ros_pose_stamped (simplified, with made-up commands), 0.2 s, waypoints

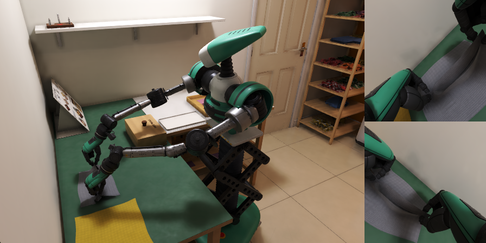R 716 -93 56, 1 0 -100, 99 12 1, 0, tips 16 38 124, 18 53 125, 7 45 63, -10 43 56, -22 42 51. L 728 89 22, 0 1 -100, -99 15 0, 0, tips 16 -39 123, 18 -54 125, 7 -45 63, -10 -43 56, -22 -42 51. Base. Camera 734 998 815, -36 -81 -47, -91 41 0
right_pose: {position: {x: 0.7165, y: -0.0929, z: 0.0555}, orientation: {x: 0.665, y: 0.747, z: 0.002, w: 0.004}}
right_gripper: {position: 0.0000}
right_thumb: {thumb_x: 0.0165, thumb_y: 0.0382, thumb_z: 0.1237}
right_index: {index_x: 0.0180, index_y: 0.0533, index_z: 0.1249}
right_middle: {middle_x: 0.0067, middle_y: 0.0448, middle_z: 0.0628}
right_ring: {ring_x: -0.0101, ring_y: 0.0427, ring_z: 0.0557}
right_little: {little_x: -0.0220, little_y: 0.0419, little_z: 0.0508}
left_pose: {position: {x: 0.7283, y: 0.0885, z: 0.0216}, orientation: {x: -0.650, y: 0.760, z: 0.002, w: 0.002}}
left_gripper: {position: 0.0000}
left_thumb: {thumb_x: 0.0165, thumb_y: -0.0393, thumb_z: 0.1235}
left_index: {index_x: 0.0180, index_y: -0.0538, index_z: 0.1248}
left_middle: {middle_x: 0.0067, middle_y: -0.0451, middle_z: 0.0626}
left_ring: {ring_x: -0.0104, ring_y: -0.0429, ring_z: 0.0558}
left_little: {little_x: -0.0218, little_y: -0.0417, little_z: 0.0511}
base: {forward: 0.0000, left: 0.0000, turn_left: 0.000}

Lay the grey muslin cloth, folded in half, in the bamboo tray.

right_pose: {position: {x: 0.7146, y: -0.0934, z: 0.0660}, orientation: {x: 0.662, y: 0.749, z: 0.000, w: 0.004}}
right_thumb: {thumb_x: 0.0169, thumb_y: 0.0529, thumb_z: 0.1185}
right_index: {index_x: 0.0195, index_y: 0.0394, index_z: 0.1193}
right_middle: {middle_x: 0.0067, middle_y: 0.0449, middle_z: 0.0627}
right_ring: {ring_x: -0.0106, ring_y: 0.0423, ring_z: 0.0560}
right_little: {little_x: -0.0216, little_y: 0.0418, little_z: 0.0511}
left_pose: {position: {x: 0.7286, y: 0.0885, z: 0.0361}, orientation: {x: -0.654, y: 0.756, z: 0.002, w: 0.002}}
left_gripper: {position: 0.0005}
left_thumb: {thumb_x: 0.0173, thumb_y: -0.0545, thumb_z: 0.1174}
left_index: {index_x: 0.0193, index_y: -0.0386, index_z: 0.1186}
left_middle: {middle_x: 0.0067, middle_y: -0.0450, middle_z: 0.0629}
left_ring: {ring_x: -0.0105, ring_y: -0.0432, ring_z: 0.0555}
left_little: {little_x: -0.0210, little_y: -0.0410, little_z: 0.0522}
base: {forward: 0.0001, left: 0.0001, turn_left: 0.001}
